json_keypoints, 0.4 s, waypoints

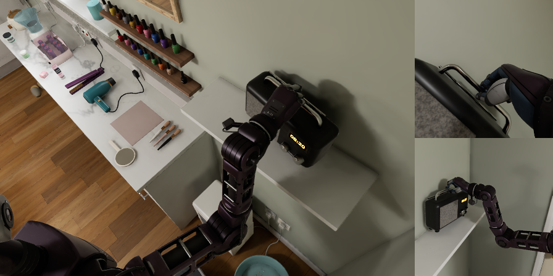R 638 -339 201, 80 -24 -55, 52 -16 84, 0, tips 13 31 104, 17 44 104, 4 40 103, -8 33 49, -18 33 44. Camera 193 -436 711, 42 37 -83, 48 -86 -14
{"arm": {"points": [541.2, -311.0, 266.7, 632.5, -337.9, 192.9, 642.9, -341.0, 209.6], "thumb": [13.2, 31.0, 104.1], "index": [17.3, 43.6, 103.7], "middle": [4.4, 40.3, 103.3], "ring": [-8.2, 33.2, 48.7], "little": [-17.9, 33.2, 43.8]}}

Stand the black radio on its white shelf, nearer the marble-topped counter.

{"arm": {"points": [554.2, -208.3, 267.2, 646.1, -234.9, 194.1, 656.4, -238.1, 211.0], "thumb": [16.8, 60.9, 88.4], "index": [16.4, 32.6, 97.7], "middle": [4.0, 31.5, 97.4], "ring": [-8.3, 33.3, 48.6], "little": [-17.6, 33.2, 43.7]}}
